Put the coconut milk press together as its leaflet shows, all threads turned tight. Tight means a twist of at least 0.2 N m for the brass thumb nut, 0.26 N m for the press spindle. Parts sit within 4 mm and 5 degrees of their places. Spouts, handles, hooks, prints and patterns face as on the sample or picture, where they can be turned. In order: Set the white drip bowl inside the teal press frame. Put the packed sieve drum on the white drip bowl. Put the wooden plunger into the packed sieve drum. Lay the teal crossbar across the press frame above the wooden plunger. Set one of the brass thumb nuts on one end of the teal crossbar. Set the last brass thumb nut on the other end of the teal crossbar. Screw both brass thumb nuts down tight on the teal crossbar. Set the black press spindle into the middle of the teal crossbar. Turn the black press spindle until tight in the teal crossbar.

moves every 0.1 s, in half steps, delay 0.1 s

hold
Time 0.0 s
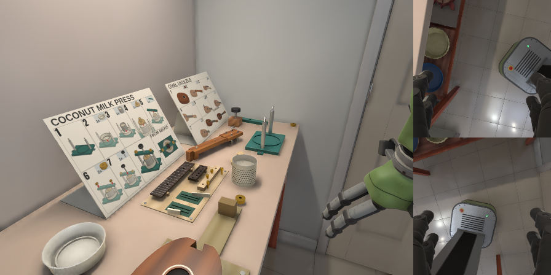C524 R650581389484599498561511578126t518426647i518574647m482574647r482426647e715542341 L573581327505597523597501476126t518574647i518426647m482426647r482574647e636544282

L502500498
Re498498502 Le496512502
R502498498
L500498500
hold
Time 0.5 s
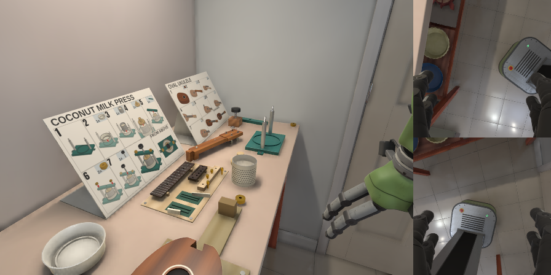C524 R650581389484599498561511578126t518426647i518574647m482574647r482426647e715542341 L573581327505597523597501476126t518574647i518426647m482426647r482574647e636546282

hold
hold
B505501503
B513501508
B522502514
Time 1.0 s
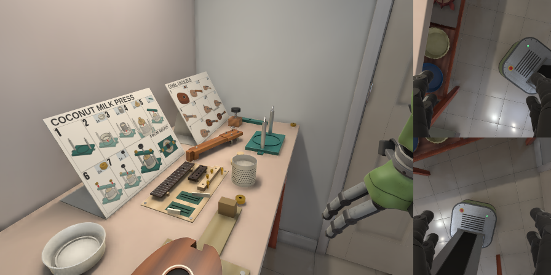C524 R649580389484599498560511579126t518426647i518574647m482574647r482426647e713542343 L573580327505597523597501476126t518574647i518426647m482426647r482574647e634546283

B529504520
B537505525
B544506529
B549506532
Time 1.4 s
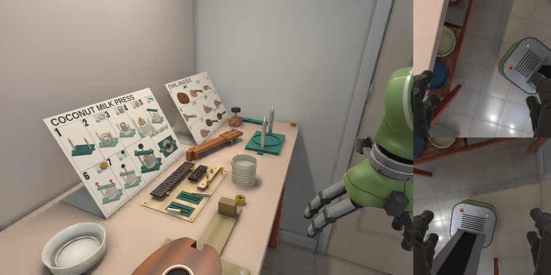C524 R633581396484599497555511583126t518426647i518574647m482574647r482426647e698542356 L561580329503597523598501483126t518574647i518426647m482426647r482574647e624546290

B553507535
B557508537
B559509539
B559508540
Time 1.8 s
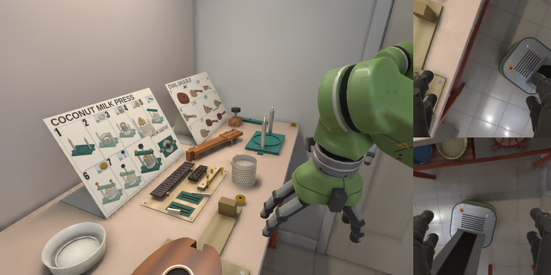C524 R604581405484599495546511588126t518426647i518574647m482574647r482426647e673542373 L540580331501597523600501493126t518574647i518426647m482426647r482574647e606546299

B560508540
B558508538
B555508536
B552507534
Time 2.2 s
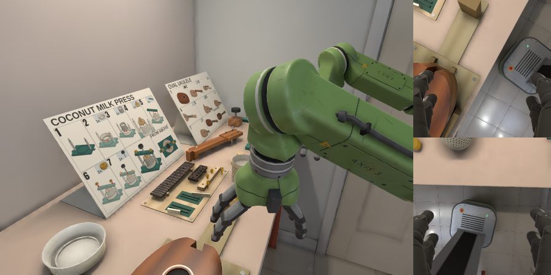C524 R572581412485599493535511593126t518426647i518574647m482574647r482426647e645542388 L517581331498597523600500505126t518574647i518426647m482426647r482574647e587546306

B547506531
B541505527
B534505523
B527504518
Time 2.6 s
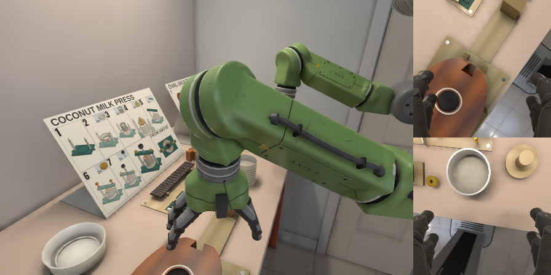C524 R547581414486599492527511596126t518426647i518574647m482574647r482426647e624542396 L499581328496597523599500514126t518574647i518426647m482426647r482574647e573546310

B518502513
B510501507
hold
hold
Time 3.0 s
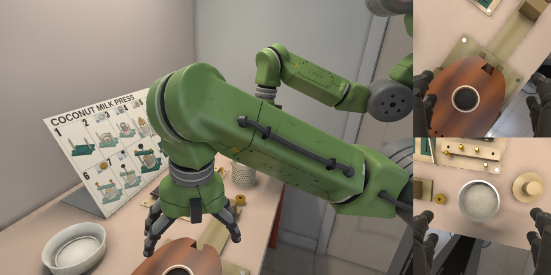C524 R538581414486599492523511597126t518426647i518574647m482574647r482426647e618542398 L493581327496597523598500518126t518574647i518426647m482426647r482574647e569546311

hold
hold
hold
R498500500502500504500t500502500i500498500m500498500r500502500 L486500503498502500500
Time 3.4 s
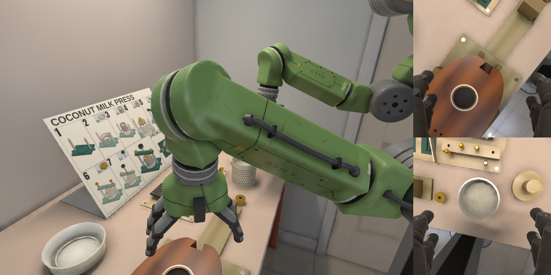C524 R539581414486599492523511597126t518426647i518574647m482574647r482426647e617542398 L494580327495597523598501517126t518574647i518426647m482426647r482574647e569546311

R502500498504502508500t500508500i500492500m500492500r500508500 L474500507498506500500
R504502494507504514500t500512500i500488500m500488500r500512500 L453500512496514502500
R506504494511506521500t500511500i500489500m500489500r500511500 L433500517492518504500
R506504492513506527500t500505500i500501500m500501500r500499500 L415500522490522504500
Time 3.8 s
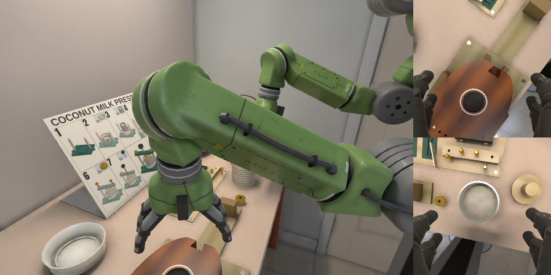C524 R538581414478597496525509596111t518437647i518563647m482563647r482437647e624545397 L486581329497598520599501510126t518574647i518426647m482426647r482574647e558545312

R504504492515506531500t500505502i500488502m500488502r500512502 L405502526490526504500
R504504492515506531500t500495500i500498500m500498500r500502500 L401506525490526504500
R504506492515508531500t500500499i500498499m500498499r500502499 L401508525490526504500
R504506492514508533500t500502498i500502498m500502498r500498498 L401512525490526504500
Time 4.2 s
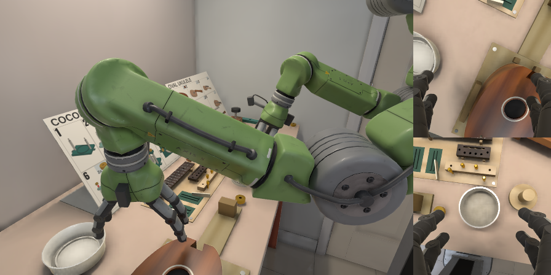C524 R539582413458590508528505596103t518438648i518557648m482557648r482443648e641546396 L465582334499599513600502491126t518574647i518426647m482426647r482574647e536541316

R506504492514506533500t500515501i500481501m500481501r500519501 L401516525490526504500
R506504492514506533500t500501500i500500499m500500499r500500499 L403522525490528504500
R504504492514508533500i500504499m500504499r500496499 L407528526492528504500
R504504492513506531500 L415532522492524504500
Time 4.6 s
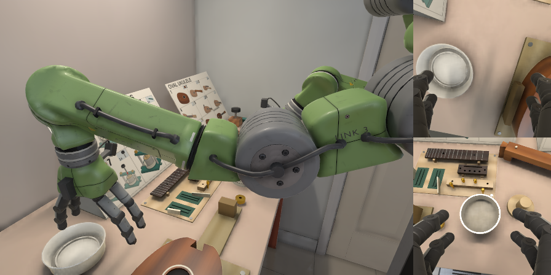C524 R539583411439576520532501595090t518445647i518552647m482552647r482449647e655543405 L443587340501600505596501471126t518574647i518426647m482426647r482574647e515534322

R504504492511504527500 L429530519492520504500
R504502494509504518500 L451522514496514502500
R502500496505502512500 L470514507498510502500
Re499514514 L488508501
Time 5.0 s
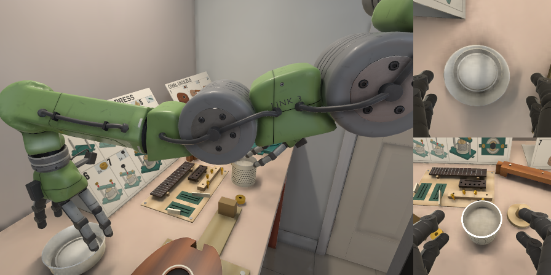C524 R539583410428563527535500594100t518441647i518558646m482558646r482442646e658541416 L429593343502600500591499458126t518574647i518426647m482426647r482574647e503526326

Re500516504
L502498498
hold
R502502500
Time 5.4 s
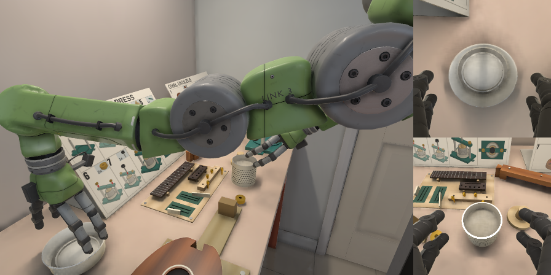C524 R539583410427562528535500594100t518441647i518558646m482558646r482442646e658542416 L428593343501600500590499457126t518574647i518426647m482426647r482574647e503526326

R496512502
R490524504500502502500 L502500500
R482540507 L502514498
R474552509 L504530498500500502500
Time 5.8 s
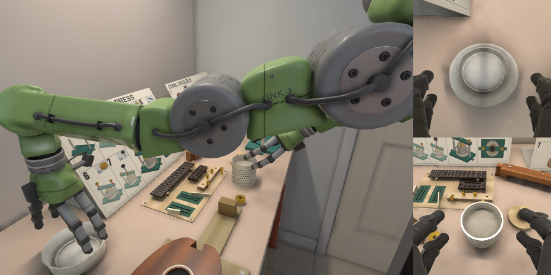C524 R537587411426561528536500593100t518441647i518558646m482558646r482442646e657544413 L428594343500600500590500457126t518574647i518426647m482426647r482574647e503527326

R474548509 L504542498
R480538507 L504546498
R490524504 L502534498
R496512502 L502518498
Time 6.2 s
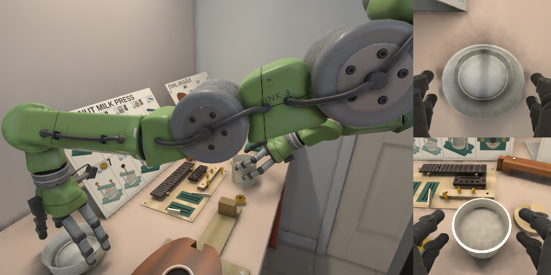C524 R531597413426561528536500593100t518441647i518558646m482558646r482442646e653548408 L429603343500600500590500457126t518574647i518426647m482426647r482574647e503529326

R500504500 L502504500
hold
hold
Rt500504500i500496500m500496500r500504500 Lt500497500i500503500m500503500r500497500
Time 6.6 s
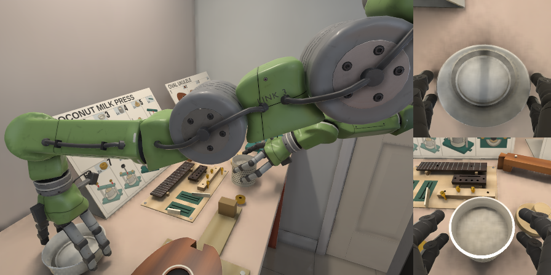C524 R531598413426561528536500593100t518441647i518558646m482558646r482442646e653548408 L429605343500600500590500457126t518574647i518426647m482426647r482574647e503529326

Rt500510500i500491500m500491500r500509500 Lt500492500i500509500m500509500r500491500
Rt500512500i500487500m500487500r500513500 Lt500488500i500512500m500512500r500488500
Rt500509500i500487500m500487500r500513500 Lt500490500i500511500m500511500r500489500
Rt500505500i500487500m500487500r500513500 Lt500495500i500511500m500511500r500489500
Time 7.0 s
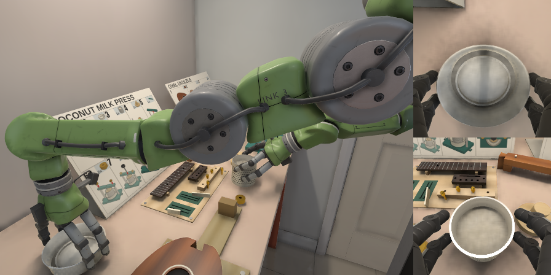C524 R531598413426561528536500593079t518452647i518548646m482548646r482452646e653548408 L429605343500600500590500457111t518564647i518437647m482437647r482563647e503529326

Rt500504500i500488500m500488500r500512500 Lt500504500i500501500m500501500r500499500
Rt500505500i500501500m500501500r500500501 Lt500499502i500508502m500507502r500493502
Rt500497500i500497500m500497500r500505500 Lt500492503i500514503m500513503r500486503
Rt500502500i500489499m500489499r500513499 Lt500488502i500518502m500517502r500481502
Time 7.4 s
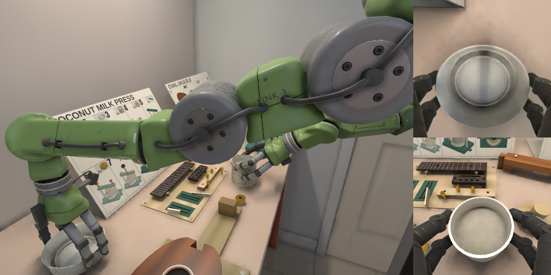C524 R531598413426562528536500593073t518455647i518544647m482544647r482455647e653548408 L428605343500600500590500457111t518565647i518439647m482439647r482562647e503529326

Rt500507500i500481498m500481498r500519498 Lt500488502
R502498500t500509499i500481497m500481497r500520497 Lt500489502
R502492500m500482498 L502490500m500516502
R502480500r500520498 L502480500
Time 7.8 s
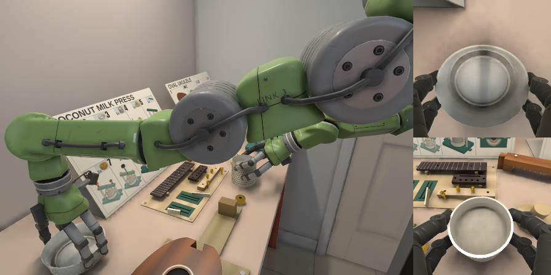C524 R531598413427562528536500593070t518455647i518541646m482541646r482455647e653548408 L429605343500600500590500457109t519564648i518439647m482440647r482560647e503529326

R502456498i500483498 L502456500
R502434498e504498500 L502432500
R504418498e502500500 L504416498e502478498
R504406498e498504500 L504412498e500470500
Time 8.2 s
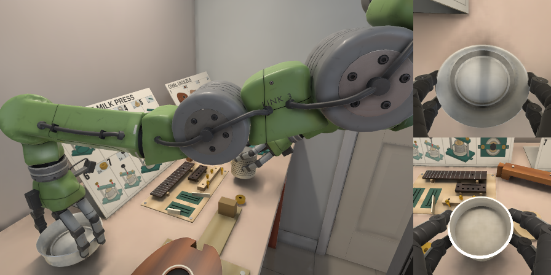C524 R531585413426562528536500593070t518455646i518541646m482541647r482455647e654548408 L429593343499600500590500457109t519564648i518439647m482440647r482560647e505527326

R504400498e494506500 L502428500e496474500
R502398500e490508498 L502452500e496482502
R500396500 L502474500
R500400500
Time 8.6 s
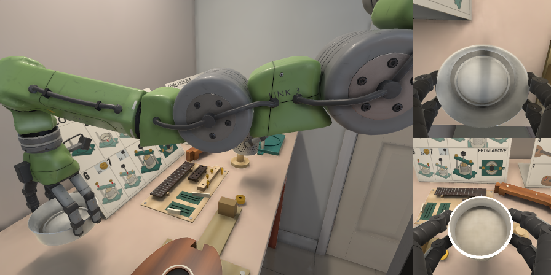C524 R531564413426562528536500593070t518455646i518541646m482541647r482455647e650548407 L429582343499600500590500457109t519564648i518439647m482440647r482560647e504524326

R502420498
R502444500
R504470500
hold
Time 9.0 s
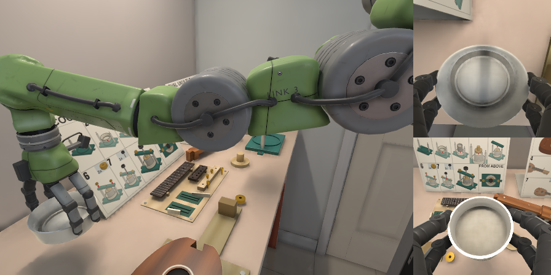C524 R531552413426562528536500593070t518455646i518541646m482541647r482455647e645549406 L429582343500600500590500457109t519564648i518439647m482440647r482560647e504524326

hold
hold
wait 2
R506496498 L506494498
L506492498
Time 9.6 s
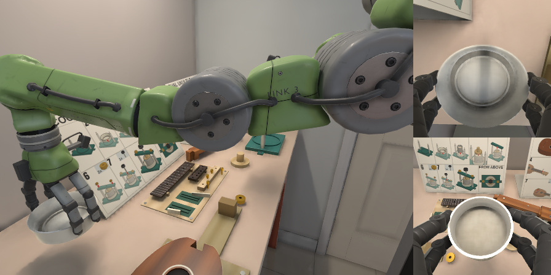C524 R531551413426562528536500593070t518455646i518541646m482541647r482455647e645549407 L429582343500600500590500457109t519564648i518439647m482440647r482560647e504524326

hold
hold
hold
R498496508 L512492507500504500500
R489494518 L523486515502510500500
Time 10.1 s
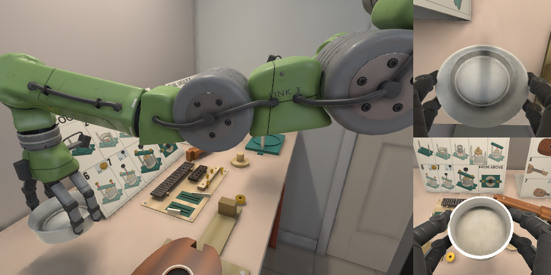C524 R531551413426562528536500593070t518455646i518541646m482541647r482455647e645549406 L429582343500600500590500457109t519564648i518439647m482440647r482560647e505524326

R476492533 L541478528502518500500
R462490546 L556470539500524500500t499490502i501517502m501516502r501482502
R449488556 L568466549500530500500
R439484561 L575464556500536500500
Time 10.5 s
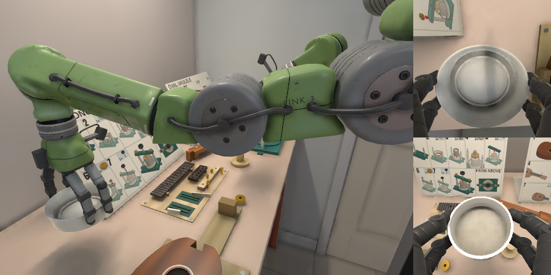C524 R524550421427562528536500593070t518455646i518541646m482541647r482455647e633553398 L438577350499600501583501444109t519564648i518439647m482440647r482560647e514527328

R435484563 L577462558500536498500
R439486565 L577460558500536498500
R451486570 L579460558500536498500
R466484575 L579462556500536498500
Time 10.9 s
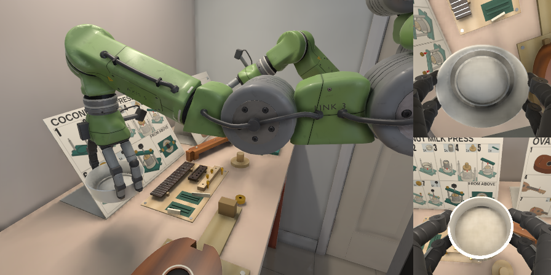C524 R509548436427562528536500593070t518455646i518541646m482541647r482455647e613555399 L454570362499600501565501424109t518564648i518439647m482440647r482560647e525527331

R488484580 L574464552500534498500
R508486580 L564468545498528498500
R525488573 L547476532498520498500
R531490562e492500510 L529484519500514498500e512478505
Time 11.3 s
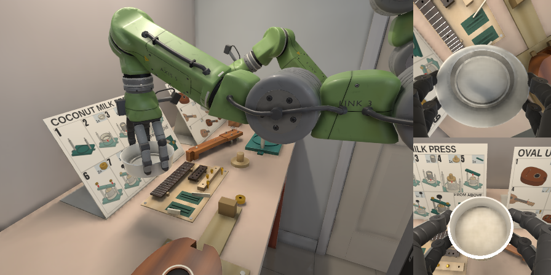C524 R507546453426562528536501593070t518455646i518541646m482541647r482455647e605554403 L469563373500600500546500411109t518564648i518439647m482440647r482560647e532524334

R528494541 L514490509
R519494525
R510494508 L502498496
hold
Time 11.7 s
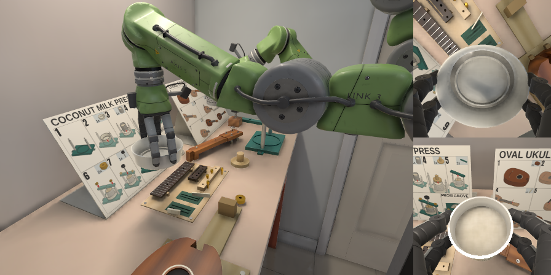C524 R512545462426561528536500593070t518455646i518541646m482541647r482455647e605554405 L471562375500600500542500409109t518564648i518439647m482440647r482560647e533522334

R504496496
hold
hold
hold
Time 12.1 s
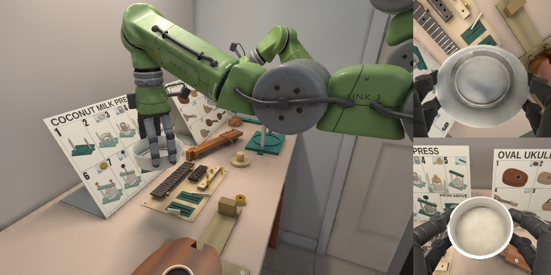C524 R512545462426562528536500593070t518455646i518541646m482541647r482455647e605554405 L471563375501600500542500409109t518564648i518439647m482440647r482560647e533522334

B499498500
B498492500
B496483500
B493473501
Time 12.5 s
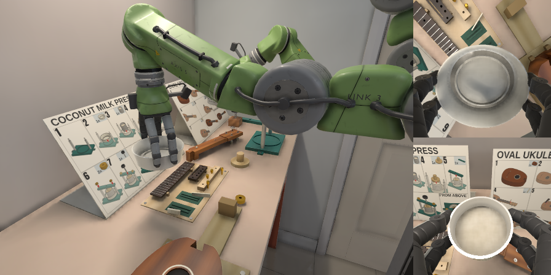C524 R514545463427562528536500593070t518455646i518541646m482541647r482455647e607554407 L472563376501600501542500409109t518564648i518439647m482440647r482560647e535522337

B491464501
B490457501
B488451501
B486446502
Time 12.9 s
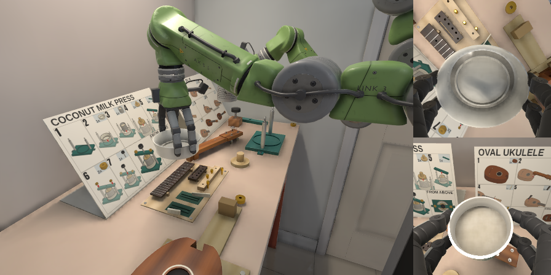C524 R526545479426562528536500593070t518455646i518541646m482541647r482455647e619554422 L485563392501600501542500409109t518564648i518439647m482440647r482560647e547522351

B486443502
B486441502
R502496498 B485439502
B485439502
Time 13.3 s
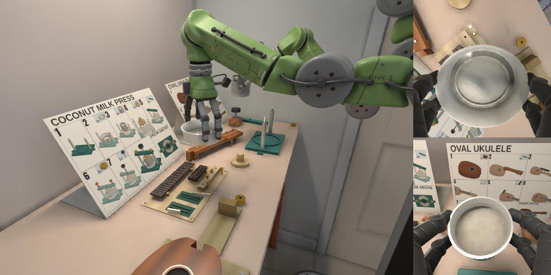C524 R542545499426562528535500594070t518455646i518541646m482541647r482455647e635554442 L501563411501600501543500410109t518564648i518439647m482440647r482560647e564522371

B485440501
B486443501
B487448501
B489454501
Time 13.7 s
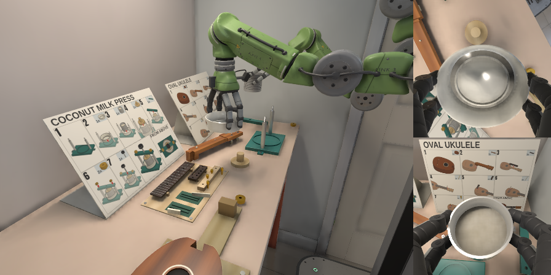C524 R558545519426561527535501594070t518455646i518541646m482541647r482455647e651554463 L518562432500600500543500410109t518564648i518439647m482440647r482560647e580522391

Lt499491502i501518502m501516502r501482502 B491461501
B492468501
B494477501
B496485501
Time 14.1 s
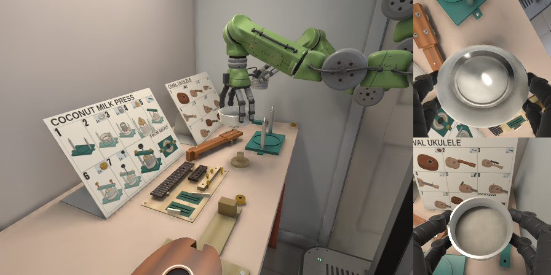C524 R567545531426562527534501594070t518455646i518541646m482541647r482455647e660554474 L527563443501600500543500410109t518564648i518440647m482440647r482560647e589522402

hold
hold
L500496494
hold
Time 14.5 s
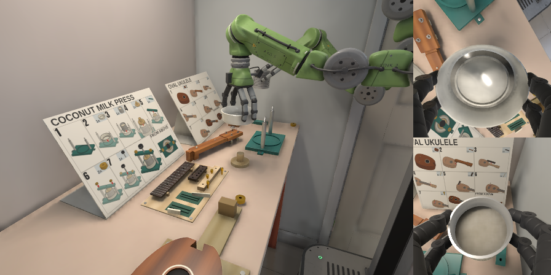C524 R567545531426562527534500594070t518455646i518541646m482541647r482455647e661554475 L528563443501600500543500410109t518564648i518440647m482440647r482560647e590522403

hold
hold
L514488509
Re498502502 L521482517e506484506
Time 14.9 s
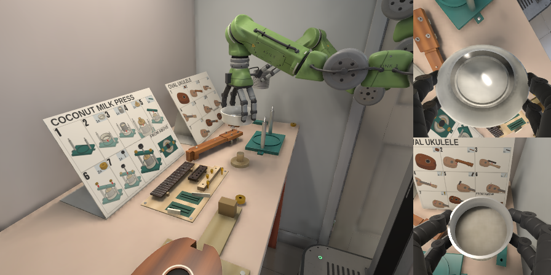C524 R567545531426562527534500594070t518455646i518541646m482541647r482455647e661554475 L528562444501600500543500410109t518564648i518440647m482440647r482560647e591522403

L535474532e511478513
Re500498500 L548468546e515478519
Re498502502 L561468561e519482523
Re496504504 L571474571e521486529
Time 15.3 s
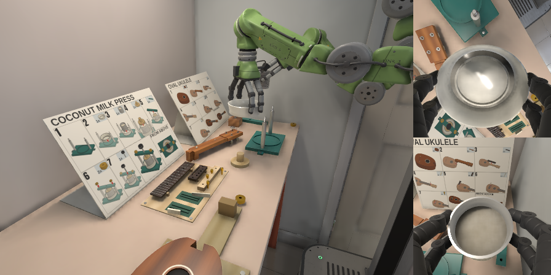C524 R567545531426562527534500594070t518455646i518541646m482541647r482455647e661554475 L538557454500600500543500410109t518564648i518440647m482440647r482560647e595518407

L575482576
L575492576
Re498502502 L573506574e520500533
L571516571e520500533
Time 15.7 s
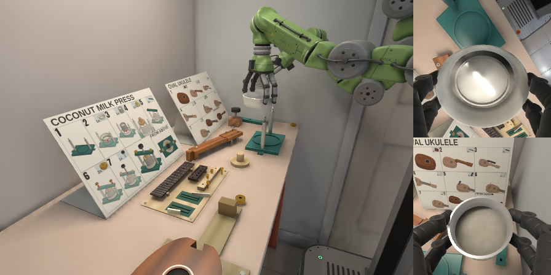C524 R567545531426561527534500594070t518455646i518541646m482541647r482455647e661554476 L554556471500600500543500410109t518564648i518440647m482440647r482560647e600518414

L563524563e517506529
Re498498500 L554526553e513516527
L538522536e509514520
L525512519
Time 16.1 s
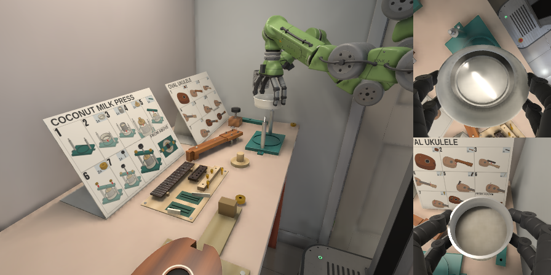C524 R567545531426562527534500594070t518455646i518541646m482541647r482455647e661554476 L565562483500600500543500410109t518564648i518440647m482440647r482560647e603520419

L512504507
hold
hold
hold
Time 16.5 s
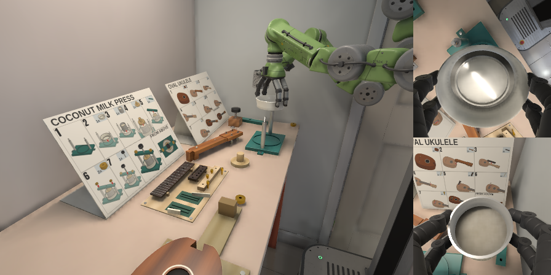C524 R567545531426562527534500594070t518455646i518541646m482541647r482455647e661554476 L567563485500600500543500410109t518564648i518440647m482440647r482560647e603521420

hold
hold
L500496494
hold
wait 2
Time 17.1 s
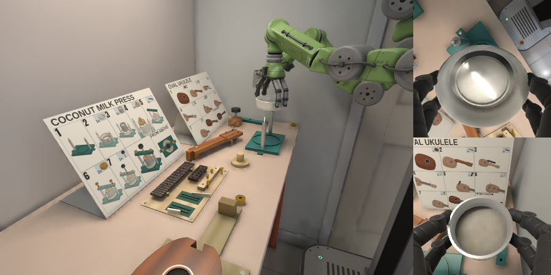C524 R567545531426562527534500594070t518455646i518541646m482541647r482455647e661554476 L566563484501600500543500410109t518564648i518440647m482440647r482560647e603521419

L500508494
L500526494500500498500
L500550494
L500566496
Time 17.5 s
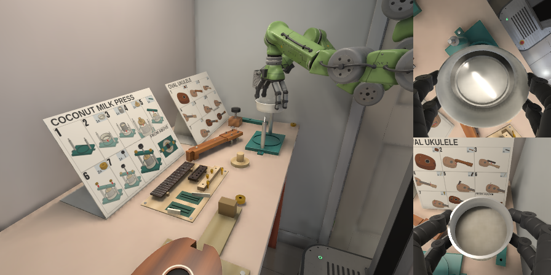C524 R567545531426562527534500594070t518455646i518541646m482541647r482455647e661554476 L566568484502600500543500410109t518564648i518440647m482440647r482560647e603525419

L500578496
L502580496
L502580494
L502576496
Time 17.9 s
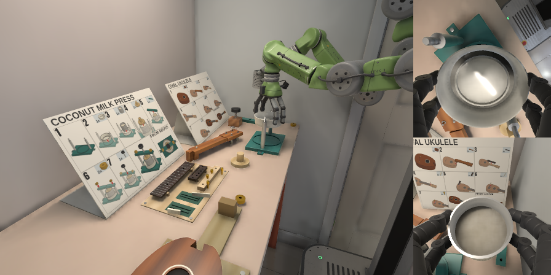C524 R567545531426562527534500594070t518455646i518541646m482541647r482455647e661554476 L566586484502600500543499410109t518564648i518440647m482440647r482560647e604534417

L502564496
L502550496
L502528496
L502512496
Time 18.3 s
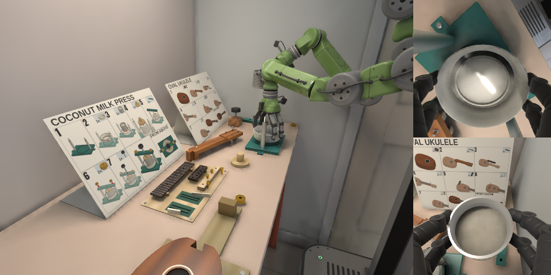C524 R567545531426562527534500594070t518455646i518541646m482541647r482455647e661554476 L566600484502600500543499410109t518564648i518440647m482440647r482560647e604539417

hold
L502498496
hold
Lt500491501r500481502
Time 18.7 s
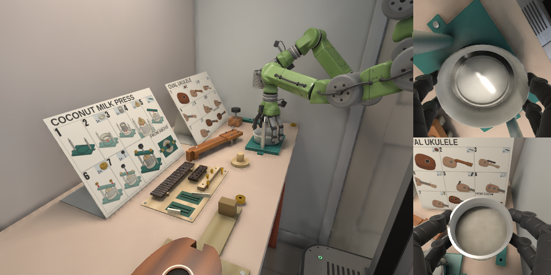C524 R567545531426562527534500594070t518455646i518541646m482541647r482455647e661554476 L566601484501600500543500410109t518564648i518440647m482440647r482560647e604539417

L500500496t500494501i500514502m500513502r500486502
Lt500498501i500505501m500504501r500495501
L502498496t500501500i500499500m500499500r500501500
Lt500501500i500499500m500499500r500501500
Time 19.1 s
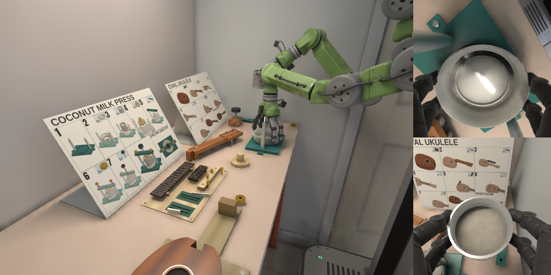C524 R567545531426561527534500594070t518455646i518541646m482541647r482455647e661554476 L566601484501600500543500410111t518565648i518439647m482439647r482561647e604539417

Lt500502500i500499500m500499500r500501500
Lr500501500
Lt500501500i500499500m500499500r500502500
Lt500502500i500497500m500497500r500504500
Lr500503500
Li500497500m500497500
